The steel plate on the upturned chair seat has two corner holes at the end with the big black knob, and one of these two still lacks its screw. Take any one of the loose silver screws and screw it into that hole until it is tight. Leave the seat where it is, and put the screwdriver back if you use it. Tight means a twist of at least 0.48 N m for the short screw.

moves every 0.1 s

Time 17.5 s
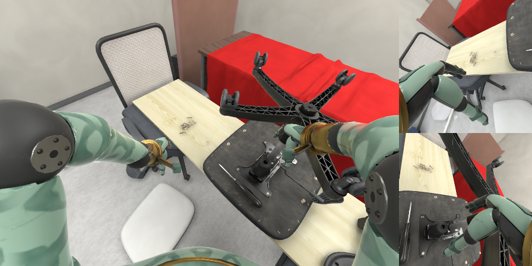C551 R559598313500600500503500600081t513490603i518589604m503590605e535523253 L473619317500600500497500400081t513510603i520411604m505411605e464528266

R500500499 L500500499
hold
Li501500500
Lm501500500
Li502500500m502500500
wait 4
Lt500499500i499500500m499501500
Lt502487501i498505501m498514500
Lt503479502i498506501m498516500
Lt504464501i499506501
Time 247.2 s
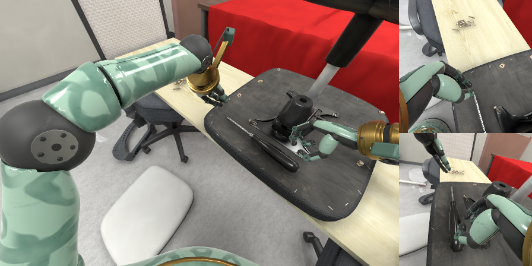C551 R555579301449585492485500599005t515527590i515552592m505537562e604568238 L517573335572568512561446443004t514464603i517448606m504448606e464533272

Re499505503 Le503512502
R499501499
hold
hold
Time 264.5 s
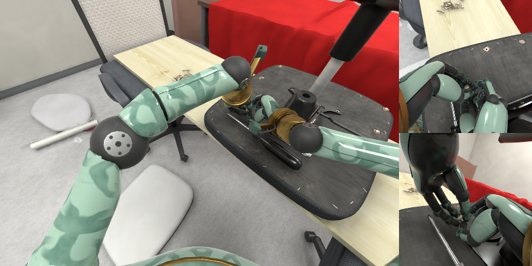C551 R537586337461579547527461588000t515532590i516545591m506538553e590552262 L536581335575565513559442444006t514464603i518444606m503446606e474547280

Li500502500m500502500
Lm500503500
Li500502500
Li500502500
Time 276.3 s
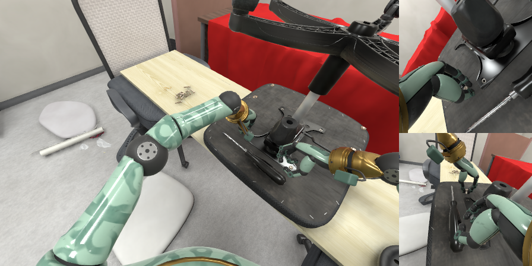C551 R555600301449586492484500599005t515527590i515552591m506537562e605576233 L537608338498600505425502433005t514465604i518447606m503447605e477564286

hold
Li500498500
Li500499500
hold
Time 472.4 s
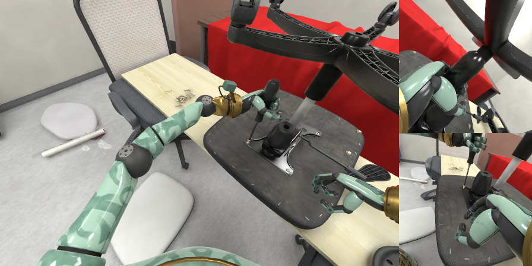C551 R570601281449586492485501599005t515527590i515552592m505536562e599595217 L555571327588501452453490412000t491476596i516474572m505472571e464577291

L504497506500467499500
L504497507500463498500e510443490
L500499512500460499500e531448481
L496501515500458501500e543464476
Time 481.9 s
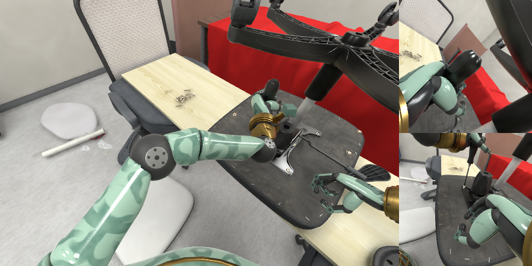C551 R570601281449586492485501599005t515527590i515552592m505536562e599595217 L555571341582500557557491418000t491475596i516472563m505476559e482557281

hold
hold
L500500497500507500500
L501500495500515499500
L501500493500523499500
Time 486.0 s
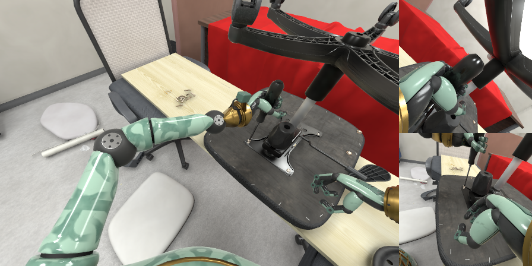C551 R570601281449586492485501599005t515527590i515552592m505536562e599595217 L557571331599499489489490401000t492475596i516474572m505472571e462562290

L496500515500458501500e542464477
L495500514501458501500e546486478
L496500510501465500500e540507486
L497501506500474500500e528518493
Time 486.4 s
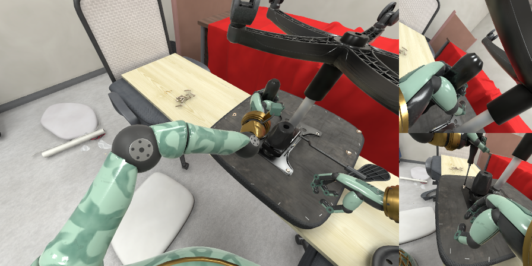C551 R570601281449586492485501599005t515527590i515552592m505536562e599595217 L555571339589499546545491411000t492475596i516474572m505472571e478554282

L497501502499485500500e517515497
L497501500499494500500
L498500499
hold
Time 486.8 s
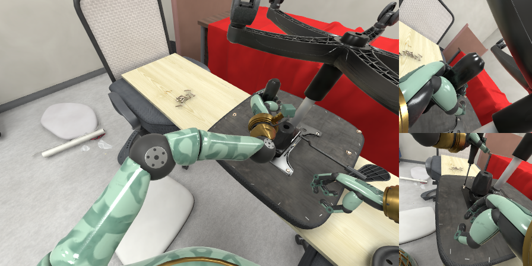C551 R570601281449586492485501599005t515527590i515552592m505536562e599595217 L554571341582500558558490419000t492475596i516474572m505472571e482557282

hold
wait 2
L500500500
hold
hold
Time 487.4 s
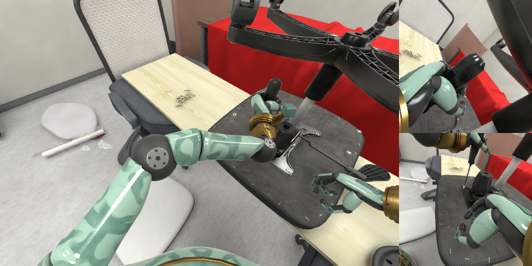C551 R570601281449586492485501599005t515527590i515552592m505536562e599595217 L555571341582500558557490419000t492475596i516474572m505472571e483558281

hold
Li500499494m499501491
Lm499501490
Li500499494m499501490
Li500499494m500499492
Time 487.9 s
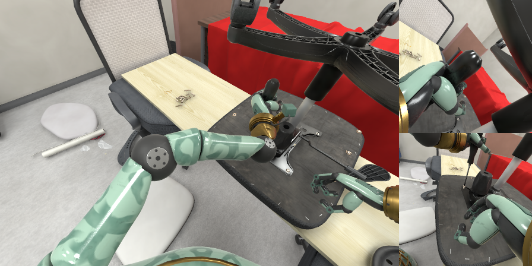C551 R570601281449586492485501599005t515527590i515552592m505536562e599595217 L555571341582500558557490419000t492475596i516473565m504473562e482558281

Li500498495m500499492
Li500498495m501498492
Li500498495
Li500498495
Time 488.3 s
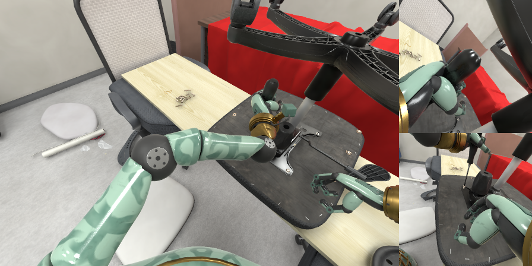C551 R570601281449586492485501599005t515527590i515552592m505536562e599595217 L555571341582500558557490419000t492475596i516471562m505473560e483558281

Lt500499500i500498495
hold
hold
L500500497500507500500
L501500494500515500500
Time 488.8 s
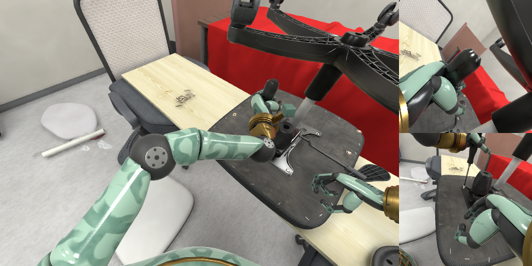C551 R570601281449586492485501599005t515527590i515552592m505536562e599595217 L555571340584500554554491416000t492475596i516471561m505473559e481557282

L501500492500523499500
L501501490500530499500
L501501488500533500500
L500501487499533500500
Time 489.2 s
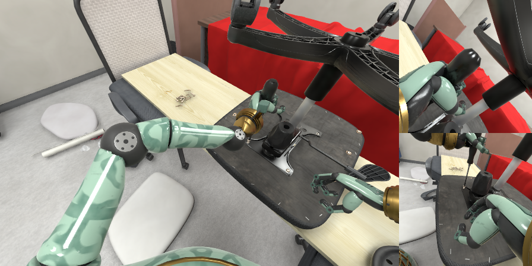C551 R570601281449586492485501599005t515527590i515552592m505536562e599595217 L557571335599500516516491402000t492474596i516471561m505473559e468557287

L499501488499533500500
L498500488500533500500
L495501490500533500500
L493501492500531500500
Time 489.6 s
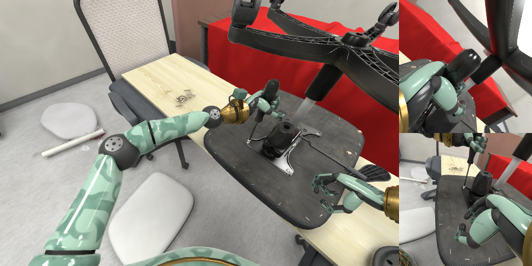C551 R570601281449586492485501599005t515527590i515552592m505536562e599595217 L557571329594501466467490406000t492474596i516471561m505473559e461573291

L493501492500526499500
L495501492499519499500
L497501494499510499500
L498501496500504499500
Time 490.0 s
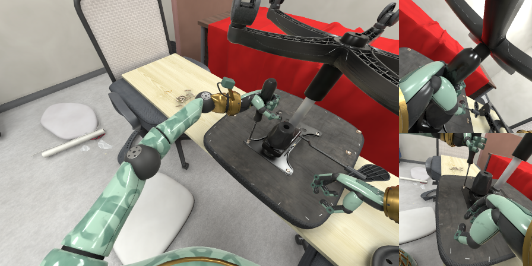C551 R570601281449586492485501599005t515527590i515552592m505536562e599595217 L554571327581501442442490419000t492474596i516471561m505473559e471576290

hold
hold
Li500502505m500501507
Li500502506m500499511
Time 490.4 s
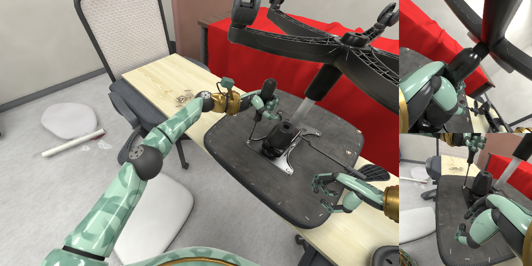C551 R570601281449586492485501599005t515527590i515552592m505536562e599595217 L554571326580501440441490420000t492474596i516472562m505474560e472576290

Li500501507m500496513
Li500500506m500497511
Li500501506m500501506
Lm500502500
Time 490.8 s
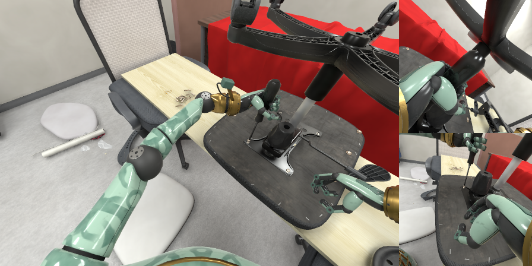C551 R570601281449586492485501599005t515527590i515552592m505536562e599595217 L554572326580501440441490420000t492474596i516473570m505471574e472576289

Li500501501m500501497
hold
hold
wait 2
L498499496
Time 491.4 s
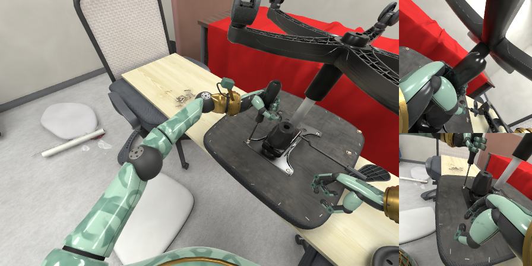C551 R570601281449586492485501599005t515527590i515552592m505536562e599595217 L554572326580500440441490420000t492474596i516474572m505473572e472576289

hold
hold
hold
L500500501500491500500
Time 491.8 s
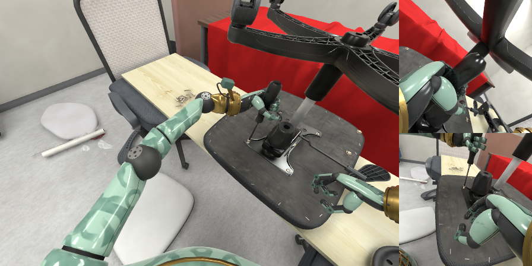C551 R570601281449586492485501599005t515527590i515552592m505536562e599595217 L554572326580500440441490420000t492474596i516474572m505473572e471576289

L502499503500481500500
L502498505500473500500
L504497506500467500500
L503498507500463499500e510443490
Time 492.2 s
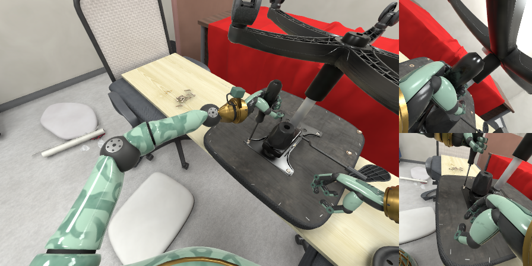C551 R570601281449586492485501599005t515527590i515552592m505536562e599595217 L556571329595501469469489406000t492474596i516474572m505473572e461568291

L500499512501460499500e529451482
L496501515501458500500e543466477
L495500514501458500500e547486478
L495500510500465500500e538506486
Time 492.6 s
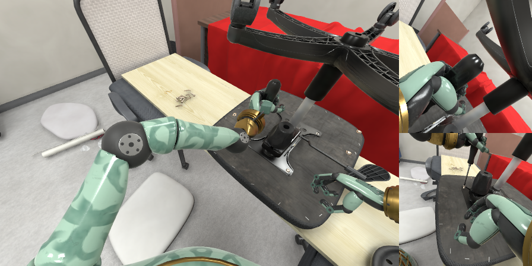C551 R570601281449586492485501599005t515527590i515552592m505536562e599595217 L556571338594499535535491407000t492474596i516474572m505473572e475553283

L496501505499474501500e528517493
L497501502499485501500e517515497
hold
L499500499500499499500
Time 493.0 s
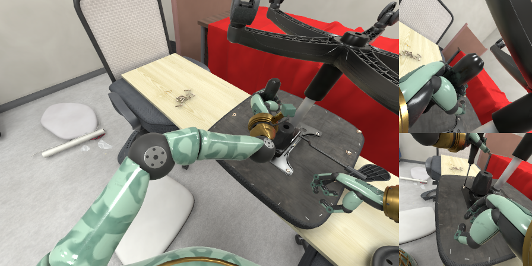C551 R570601281449586492485501599005t515527590i515552592m505536562e599595217 L554571340582501557557491418000t492474596i516474572m505473572e482557281

hold
L499500499500500500500
Li500499494m499500491
Lm499501491
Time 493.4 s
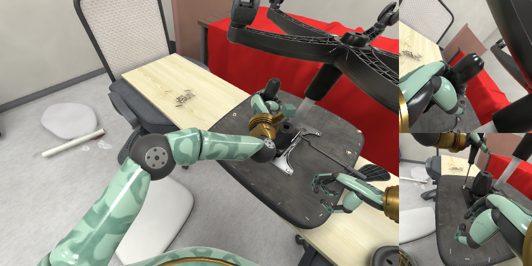C551 R570601281449586492485501599005t515527590i515552592m505536562e599595217 L554571341582500557557490419000t492474596i516474569m505473567e482557281

Li500499494m500500491
Li500498495m500498493
Li500498495m500498493
Li500498495m500498493
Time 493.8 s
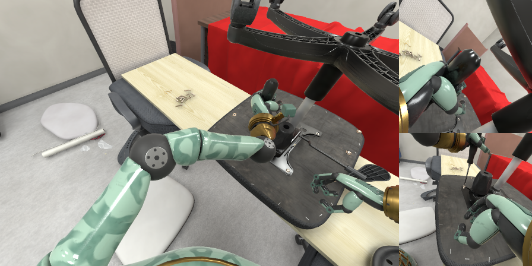C551 R570601281449586492485501599005t515527590i515552592m505536562e599595217 L554571340582500557557490419000t492474596i516472563m505472561e482557281

Li500498495m500498493
Li500498495m500498493
Li500498495
hold
